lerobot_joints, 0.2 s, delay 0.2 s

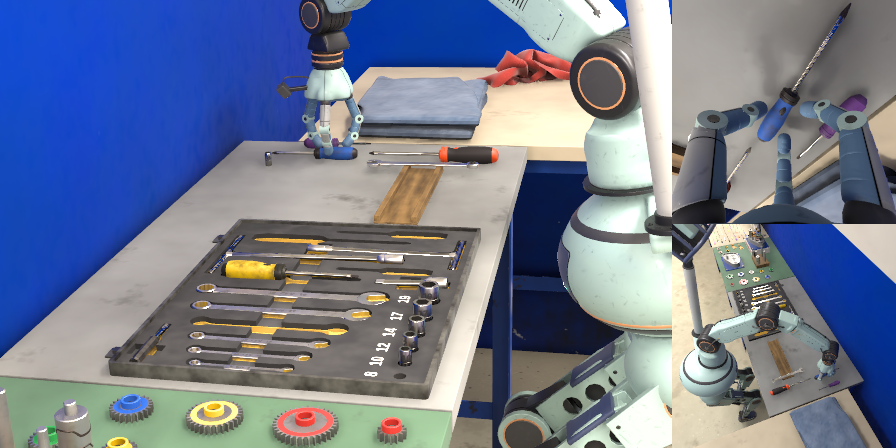R joints 31 42 74 7 55 52, 497 -311 830, 0 0 -100, 6 -100 0, 44, tips 0 -30 147, 25 15 146, -26 15 146. Torso joints 197. Base. Camera -21 1704 1423, 23 -91 -34, -97 -23 -5
{"j1.pos": 31.1, "j2.pos": 41.7, "j3.pos": 74.4, "j4.pos": 6.8, "j5.pos": 55.0, "j6.pos": 52.2, "grip.pos": 31, "thumb_x.pos": 0.0, "thumb_y.pos": -30.2, "thumb_z.pos": 146.7, "index_x.pos": 25.5, "index_y.pos": 14.8, "index_z.pos": 146.4, "middle_x.pos": -26.1, "middle_y.pos": 15.2, "middle_z.pos": 146.3, "t1.pos": 196.9, "forward.pos": 0.0, "left.pos": 0.0, "turn_left.pos": 0.0}

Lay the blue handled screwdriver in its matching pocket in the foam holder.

{"j1.pos": 31.0, "j2.pos": 42.5, "j3.pos": 74.6, "j4.pos": 6.9, "j5.pos": 53.9, "j6.pos": 52.1, "grip.pos": 14, "thumb_x.pos": 0.0, "thumb_y.pos": -18.8, "thumb_z.pos": 146.8, "index_x.pos": 15.3, "index_y.pos": 8.7, "index_z.pos": 146.5, "middle_x.pos": -16.1, "middle_y.pos": 9.2, "middle_z.pos": 146.3, "t1.pos": 196.9, "forward.pos": 0.0, "left.pos": 0.2, "turn_left.pos": 0.0}
